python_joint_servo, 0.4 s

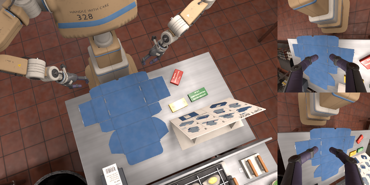R joints 90 53 -106 123 -53 1 68, 312 -195 1026, 0 42 -91, 0 91 42, 30, tips 0 -23 146, 0 23 146. L joints 81 52 -93 122 -61 -1 68, 312 188 1024, 0 -42 -91, -1 91 -42, 30, tips 0 24 146, 0 -23 147. Torso joints 646. Base. Camera 790 -60 2081, -29 12 -95, 35 94 1
right.servo_j([1.576, 0.925, -1.842, 2.148, -0.934, 0.016, 1.180])
right.gripper.move(0.030)
right.move_thumb(0.000, -0.023, 0.146)
right.move_index(0.000, 0.023, 0.146)
left.servo_j([1.414, 0.912, -1.620, 2.134, -1.069, -0.014, 1.182])
left.gripper.move(0.030)
left.move_thumb(0.000, 0.024, 0.146)
left.move_index(0.000, -0.023, 0.147)
torso.move(0.646)
base.move(0.000, 0.000, 0.000)

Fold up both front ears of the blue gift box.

right.servo_j([1.473, 0.938, -1.699, 2.148, -1.017, -0.004, 1.168])
right.gripper.move(0.029)
right.move_index(0.000, 0.023, 0.147)
left.servo_j([1.329, 0.911, -1.505, 2.134, -1.136, -0.034, 1.173])
left.move_thumb(0.000, 0.024, 0.147)
torso.move(0.604)
